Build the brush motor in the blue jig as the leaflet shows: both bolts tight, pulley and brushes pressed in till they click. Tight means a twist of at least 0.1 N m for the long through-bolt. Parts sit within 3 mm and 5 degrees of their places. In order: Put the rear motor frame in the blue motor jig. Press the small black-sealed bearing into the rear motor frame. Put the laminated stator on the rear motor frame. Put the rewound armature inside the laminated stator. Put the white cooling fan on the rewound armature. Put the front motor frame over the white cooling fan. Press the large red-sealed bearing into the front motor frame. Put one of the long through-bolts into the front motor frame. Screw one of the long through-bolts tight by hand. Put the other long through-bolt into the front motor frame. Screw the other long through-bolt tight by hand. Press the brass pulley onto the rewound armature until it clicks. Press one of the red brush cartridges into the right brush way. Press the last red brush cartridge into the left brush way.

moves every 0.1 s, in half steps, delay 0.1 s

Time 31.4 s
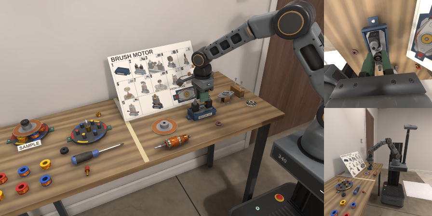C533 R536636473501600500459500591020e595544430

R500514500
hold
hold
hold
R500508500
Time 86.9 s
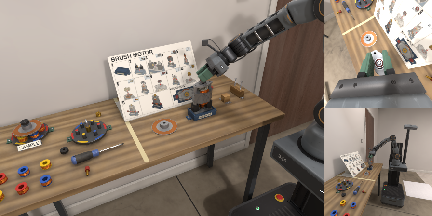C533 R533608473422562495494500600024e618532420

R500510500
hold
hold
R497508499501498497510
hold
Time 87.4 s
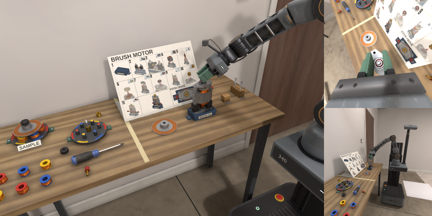C533 R534608473422562495494500600024e618532421

hold
R500508500
hold
hold
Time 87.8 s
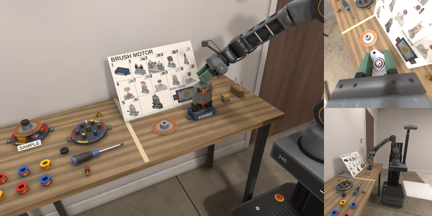C533 R534609473422563495493500600034e618533421

hold
hold
R509486501
R518472501500500500481
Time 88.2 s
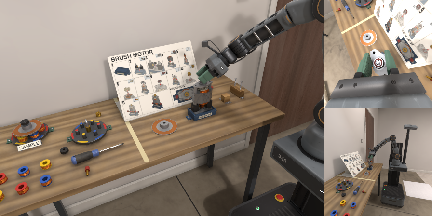C533 R534609473423563495493500600034e617533421

R522468500503494490500
R517474499507486480500
R511486500512478467500
R504498498516474459500
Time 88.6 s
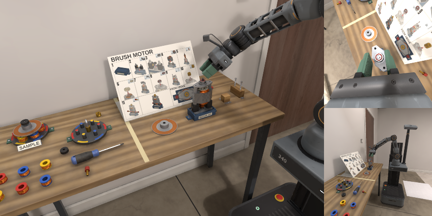C533 R538603473429570492487497599029e620531418

R497506499518472454500
R496510502517470452500
R499508503517468452500
R499508503517468452500
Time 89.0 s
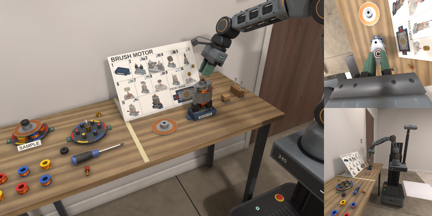C533 R537604473459591491464493593015e615533420

R498506501518470454500
R496506502517472456500
R499504503513478464500
R499502503509484475500
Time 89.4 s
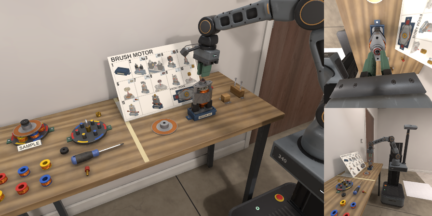C533 R537605473492600497444498583015e606537424

hold
hold
R502500499500500500500
hold
R499502498
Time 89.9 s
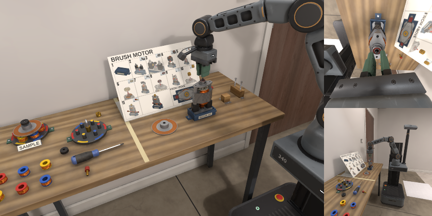C533 R537606473500600500440500580015e603538424

R498514496
R500526494
R500530496
R501530497
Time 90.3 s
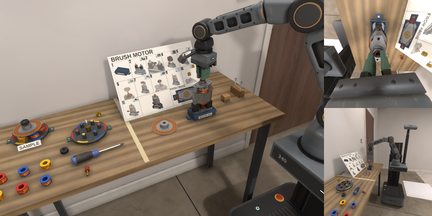C533 R537609473500600500440500580015e603538424

R500526500
R500524500
R500532500
R500536500
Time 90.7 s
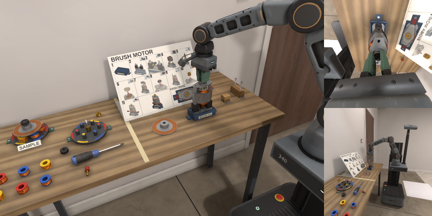C533 R537612473499600501440499580015e602539425

R502536499
R502536499
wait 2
R500522500
R500504500
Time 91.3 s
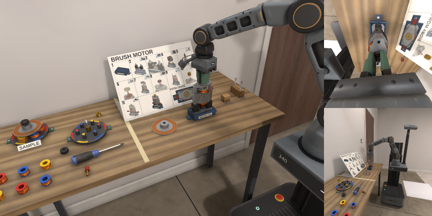C533 R537613473498600501440498580015e602539425

R503478501
R509452505499502498513
R527446517500506500500
R545458531500512500500
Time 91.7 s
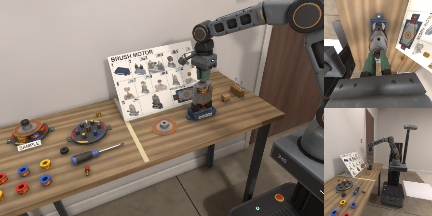C533 R537608473500600500440500580015e603538424

R568468545500518500500
R585474554500522500500
R593480559500524500500
R597488562499524498500
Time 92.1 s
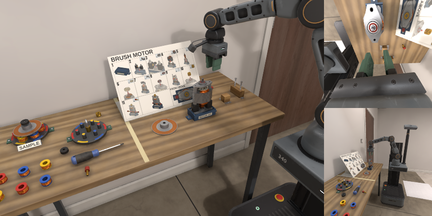C533 R551601482500600500450500587028e610535424

R597500562499524498500
R594512561502524499500
R585530554502522499500
R579548550501522497500
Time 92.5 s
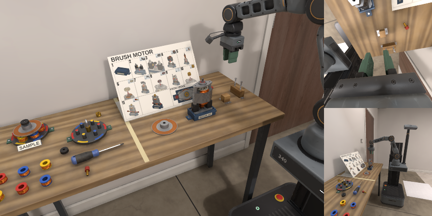C533 R571600495500600500466500594028e617534426

R570568545499522498500
R564582541500524500500
R553582534502522499500
R541572526502518499500
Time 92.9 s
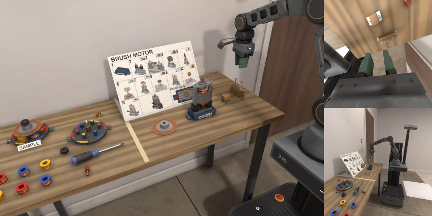C533 R587614505500600500483500598028e619536433

R528554516500512500500
R520534511500508500500
R509516505
hold
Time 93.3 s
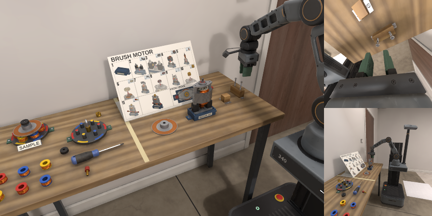C533 R593626510500600500493500600028e620539439

hold
hold
R499514498
R497530499500502500500
R497536499
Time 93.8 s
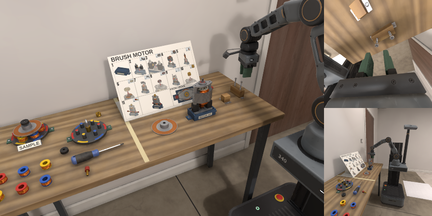C533 R594627510500600500493500600028e620539439

R500534500
R502526499
R500518500
R500510500
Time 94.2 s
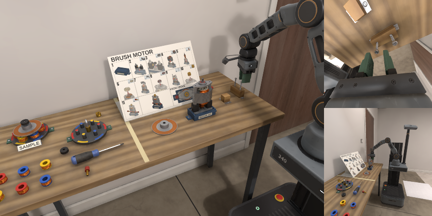C533 R594634510500600500494500600028e619541442

hold
hold
R500498500502500499472
hold
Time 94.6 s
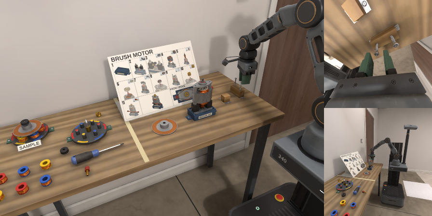C533 R594636510500600500494500600028e618542443

R499500498500500500500
hold
R500500500
hold
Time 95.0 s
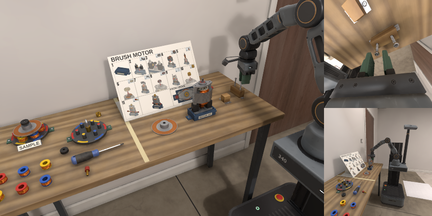C533 R593636510500600500494500600019e618541442

hold
hold
hold
hold
R500484500
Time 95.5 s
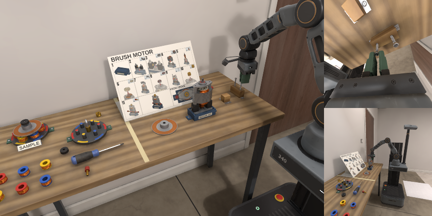C533 R593636510500600500494500600009e618541442

R500466500
R500450500
R497440499500498500500
R491434495500488500500
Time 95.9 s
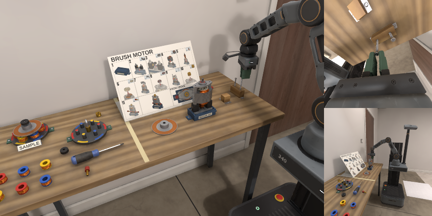C533 R593628510500600500494500600009e619540440

R484430492500478500500
R474420485500464500500
R464404480500452500500
R457398474498448501500
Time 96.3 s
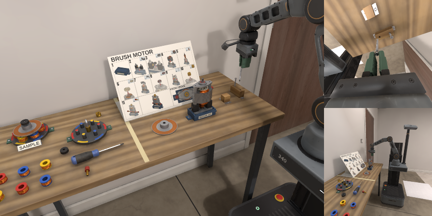C533 R589611507500600501474499596009e620536434

R449402471498446501500
R442420465500450500500
R436438459500452500500
R425462455498454501500
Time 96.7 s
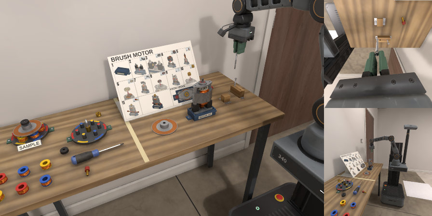C533 R578592500500600502440499580009e620534427

R417482452498452501500
R408500445500450500500
R404508440500448500500
R413514445500452500500
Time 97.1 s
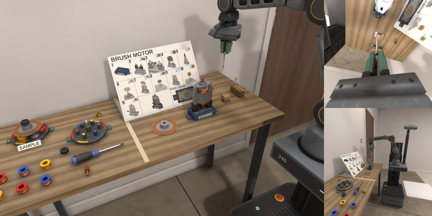C533 R560589489500600501415500553009e615534424

R428518456498460501500
R451514470498472501500
R469510482500482500500
R486504493
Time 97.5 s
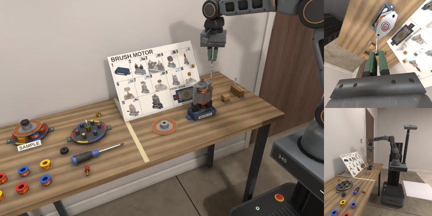C533 R546592480501600501404500529009e609536424

R497502497
hold
hold
R500504500
R499510498500498500500
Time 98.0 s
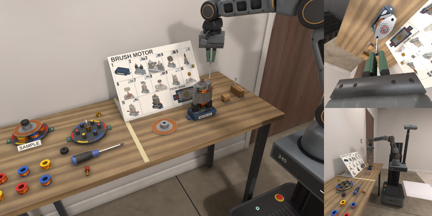C533 R545592479500600501404500527009e608536424

R499514498
R500512500
R500506500
hold
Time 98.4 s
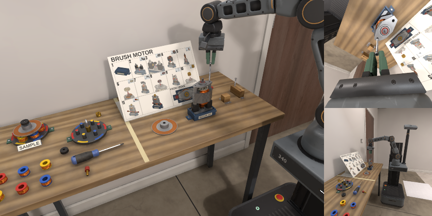C533 R545595479500600501403500526009e608536424

hold
hold
R502506499
R502510499
R503512501
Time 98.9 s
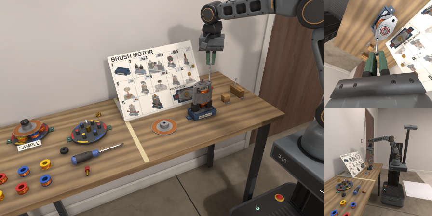C533 R545595479500600501403500526009e608536424

R501510502
R500506500
hold
hold
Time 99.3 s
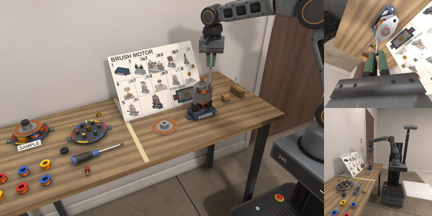C533 R546597479500600501403500526009e608536424

R500500500
R500502500
R500516500
R500532500
R500546500
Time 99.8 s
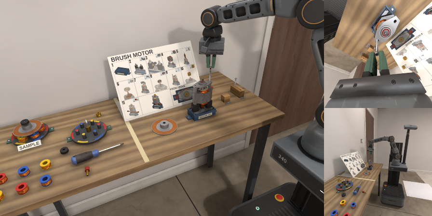C533 R546600479500600501403500526009e608536424

R500552500
R499552498
R499544498
R500532500
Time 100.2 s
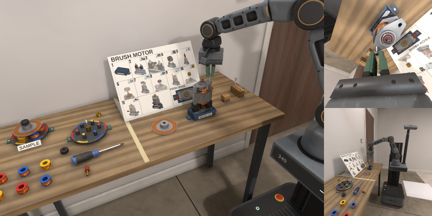C533 R545610479500600501403500526009e606537425

R500522500
R500510500
hold
hold
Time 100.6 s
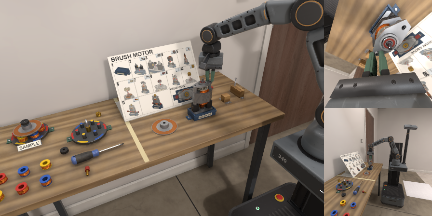C533 R545614479500600501403500526009e605538426

R504500498498550501500
R508500494498600501500
R510498492500620500500
R507498491502620499500
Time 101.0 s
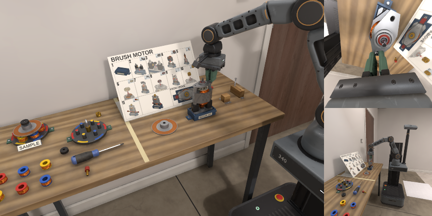C533 R547614478500600500425500567009e606537426

R504498488502622499500
R501498487502622499500
R499498487502622499500
R497498488502614499510
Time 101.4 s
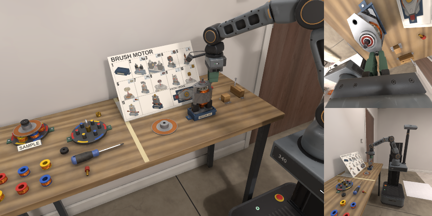C533 R548614476500600500505500600009e608536424

R497498493502572499504
R497500499500520500500
R500500504498454501500
R502502510498404501500
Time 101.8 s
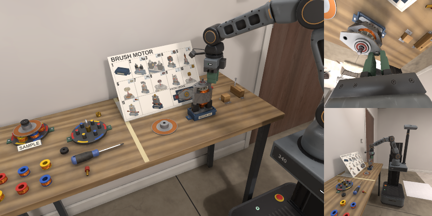C533 R547614475500600500541500591019e608536424

R501502513499382503500
R499502513499380503500
R497500514499378503500
R492500512500378500500
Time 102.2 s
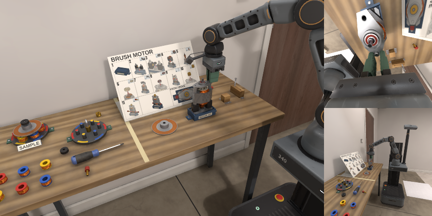C533 R547615477500600499459500591013e607537425

R489502509500378500500
R490504506498386501487
R493502505498428501500
hold
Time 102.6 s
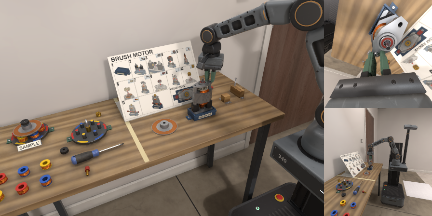C533 R545615479500600500405500531013e605538427

R499500498501496502500
hold
R498500501
R500500500500510500500
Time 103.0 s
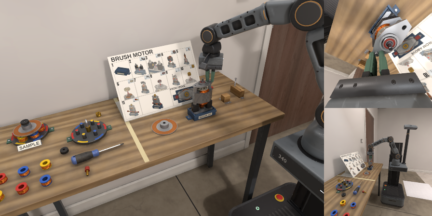C533 R545615479500600500403500526009e605538427

R503500497500550500500
R508500494502596499500
R507500491502618499500
R506500489501622497500
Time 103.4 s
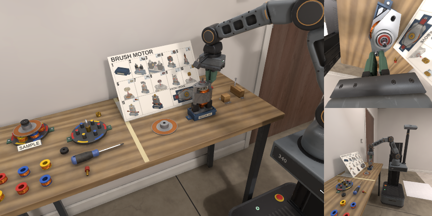C533 R547615479500600500425500566009e606538426

R504500488499622498500
R501500487502624499500
R498500486502624499500
R495500487502614499510
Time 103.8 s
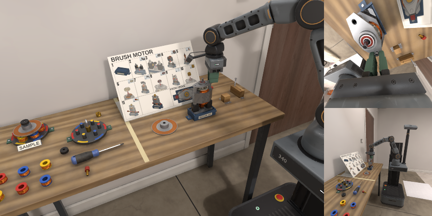C533 R548615476500600500504500600009e607536425

R495500493500574500504
R497500499500522500500
R498498505500456500500
R500496511498406501500
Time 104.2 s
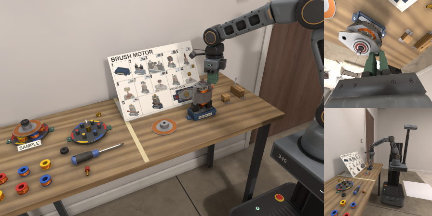C533 R547615475500600500540500591015e608536424

R501498513498384501500
R499500513499378503500
R496500512499378503500
R495500513498378501500
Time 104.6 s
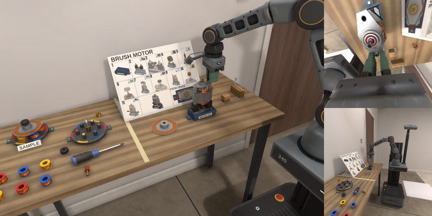C533 R547615477500600500459500591013e607537425

R491502510498378501500
R488504507498386501487
R493502503501428502500
R496500502500472500500
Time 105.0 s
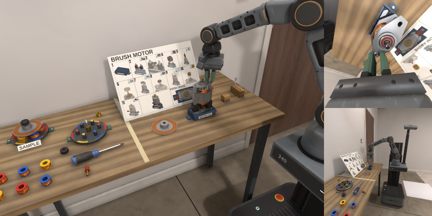C533 R545615479500600500405500531013e605538427

R500500500
R500500500500500500500
hold
R500500500500508500500
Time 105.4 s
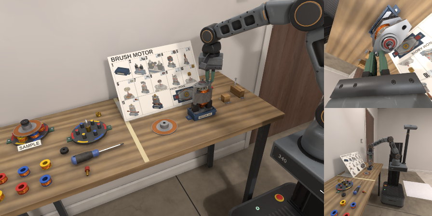C533 R545615479500600500403500526010e605538427

R503500497500550500500
R508500494502596499500
R508500493502618499500
R506500489502622499500
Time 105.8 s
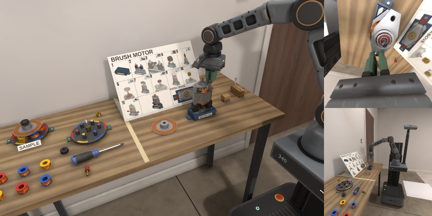C533 R547615479500600500425500566010e606538426

R504500488502622499500
R501500487502622499500
R498500486502622499500
R495500487502616499510
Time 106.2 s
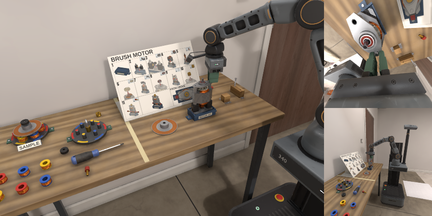C533 R548615476500600500504500600010e607536425

R495500493502574499504
R497500499500520500500
R500498506498454501500
R500498511498404501500
